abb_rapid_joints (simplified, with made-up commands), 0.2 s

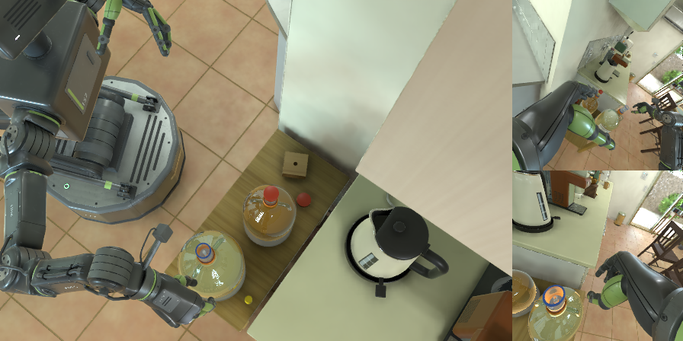R joints 120 66 -80 76 78 -88 45, 529 -473 345, 22 25 -94, 84 -54 5, 21, tips 15 22 124, 15 72 125, 6 44 74, -10 40 66, -21 39 60. L joints 125 16 -45 103 -101 97 -45, 322 -73 542, 19 -88 -43, -96 -25 10, 96, tips 15 12 123, 21 -106 124, 4 -106 125, -13 -107 122, -28 -104 102. Torso joints 42. Base. Camera 653 -532 1399, -6 30 -95, 98 20 0
T_ROB_R: MoveAbsJ [119.7,66.3,-80.2,75.8,78.1,-87.5,45.4], v10, fine, tool0;
T_ROB_R: g_MoveTo 20.5;
T_ROB_R: Set_thumb [14.9,22.1,124.2];
T_ROB_R: Set_index [15.3,71.6,125.1];
T_ROB_R: Set_middle [6.1,43.7,74.3];
T_ROB_R: Set_ring [-9.5,40.2,66.4];
T_ROB_R: Set_little [-21.3,39.0,59.5];
T_ROB_L: MoveAbsJ [124.5,15.6,-45.2,102.6,-100.9,96.9,-45.3], v10, fine, tool0;
T_ROB_L: g_MoveTo 96.0;
T_ROB_L: Set_thumb [15.0,12.0,123.1];
T_ROB_L: Set_index [21.1,-105.6,124.2];
T_ROB_L: Set_middle [4.0,-106.2,125.3];
T_ROB_L: Set_ring [-12.6,-106.9,121.5];
T_ROB_L: Set_little [-28.2,-104.4,102.2];
Set_torso [42.2];
Set_base [0.0,0.0,0.0];

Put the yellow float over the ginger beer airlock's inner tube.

T_ROB_R: MoveAbsJ [115.0,69.6,-78.8,74.2,83.7,-80.5,34.1], v200, fine, tool0;
T_ROB_R: g_MoveTo 20.7;
T_ROB_R: Set_thumb [15.5,21.9,124.2];
T_ROB_R: Set_index [15.2,71.7,125.1];
T_ROB_R: Set_middle [5.7,43.1,73.8];
T_ROB_R: Set_little [-20.6,39.0,58.9];
